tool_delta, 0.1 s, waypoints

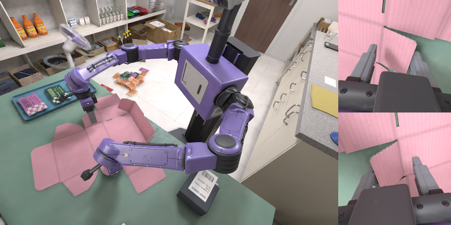R -301 662 509, 14 97 -22, 53 -26 -81, 61. L -145 664 271, -13 97 21, 53 25 -81, 61. Base. Camera 1502, 10 74 66, 99 -14 0

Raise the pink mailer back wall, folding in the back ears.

R500557481486500500499 L501442479515500500499 B500500500
